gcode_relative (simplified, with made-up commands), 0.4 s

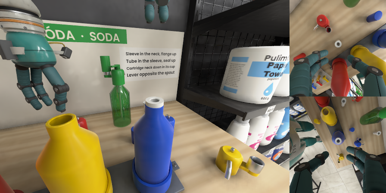R 376 -22 366, 0 1 -100, 100 -1 0, 44, tips 0 -31 146, 12 30 147, -12 30 147. L 430 226 190, -1 1 -100, -34 -94 0, 48, tips 0 33 145, 12 -32 147, -12 -32 147. Base. Camera 200 -1 300, 93 -1 -37, -1 -100 0

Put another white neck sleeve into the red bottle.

T1 G91 G1 X0.0 Y0.0 Z0.0 A0.0 B0.0 C0.0 S43.8
T2 G91 G1 X-0.9 Y-1.3 Z-68.0 A0.0 B0.0 C0.0 S48.3
